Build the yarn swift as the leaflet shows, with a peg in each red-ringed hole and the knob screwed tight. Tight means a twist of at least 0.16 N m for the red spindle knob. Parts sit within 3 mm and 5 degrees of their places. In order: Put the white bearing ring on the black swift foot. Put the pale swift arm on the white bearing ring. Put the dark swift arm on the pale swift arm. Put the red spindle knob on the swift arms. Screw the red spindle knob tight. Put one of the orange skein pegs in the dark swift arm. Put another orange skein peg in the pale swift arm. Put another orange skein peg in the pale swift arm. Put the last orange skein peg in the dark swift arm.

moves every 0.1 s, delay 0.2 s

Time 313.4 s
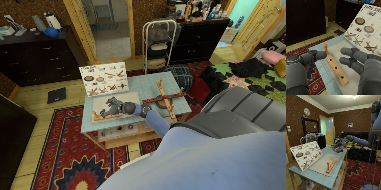C553 R422684362422552534540500592036t500470659i515528660m485529660e573689271 E466552

R468546497500496502500e484502496
R483548499500497502500e495501494
R493543499501497501500
R496531500
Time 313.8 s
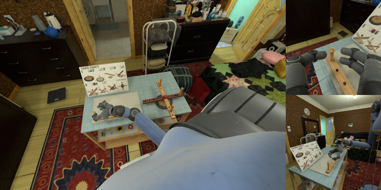C553 R407701361419551529533500594036t500470659i515528660m485529660e565691271 E466552

R496518501
R496509501
R498505500
R499501499
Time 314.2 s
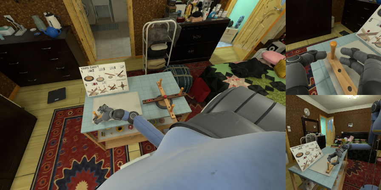C553 R405711361418551528532500595036t500470659i515528660m485529660e564691270 E466552

R500500499
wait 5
R500498497
hold
R500499498
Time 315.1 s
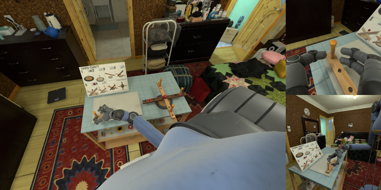C553 R405711361418551528532500595036t500470659i515528660m485529660e564691270 E466552

R500499499
hold
R499499500t500502500
R492500502500500501500i500498500m500498500
R485500505
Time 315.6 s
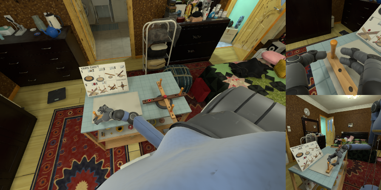C553 R405711361418551528532500595035t500471659i515528660m485529660e564691270 E466552

R483500505
R485500504
R491499501
hold
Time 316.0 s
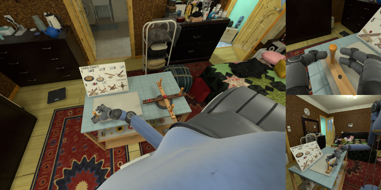C553 R399712363418550528532500595032t500472659i515527660m485527660e558691272 E466552

hold
hold
R500499499t500503500i500496500m500496500
Rt500504500i500495500m500495500
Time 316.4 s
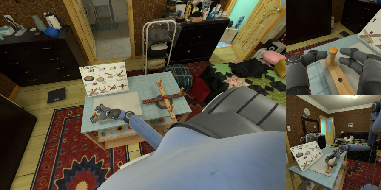C553 R398712363418550528532500595032t500472659i515526660m485527660e557691272 E466552

Ri500495500
R500499499t500503500i500495500m500495500
Rt500503500i500495500m500495500
Rt500503500i500495500m500495500
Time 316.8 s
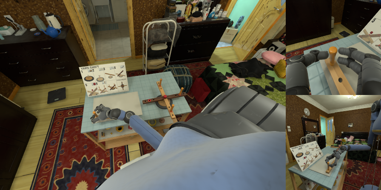C553 R398712364418550528532500595023t500476659i515521660m485522660e558691272 E466552

Rt500503500i500495500m500495500
Rt500504500i500495500m500495500
Rt500499499i500501500m500495500
Rm500495500
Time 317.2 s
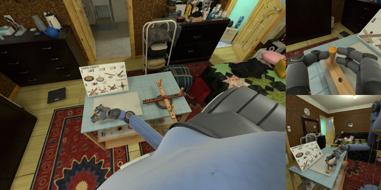C553 R398712364418550528532500595015t500479659i515517661m485516660e558691272 E466552

Rt500498499i500501499m500495500
Rt500504499i500496499m500499499
Rt500510496i500492497m500496497
Rt500514494i500489496m500493495
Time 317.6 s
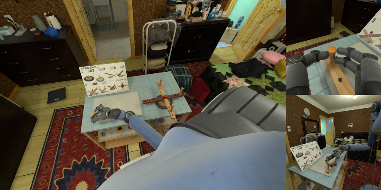C553 R398712364418550528532500595015t500477659i515517660m485512661e558691272 E466552

Rt500513494i500490495m500491494
Ri500489495m500489494
hold
hold
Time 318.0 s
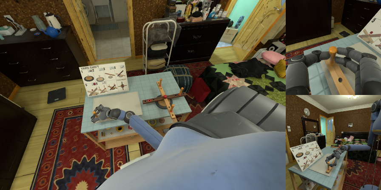C553 R398712364418550528532500595012t500481658i515516660m485514660e558691272 E466552

R500488499
R500476499
R503460500
R509450502500501500500
R526452508500502500500
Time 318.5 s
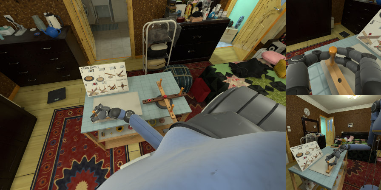C553 R399703364418550528532500595011t500481658i515516660m485514660e557691274 E466552

R544460514500502500500
R557473517500502499500
R561483519500503499500
R561491519500503499500
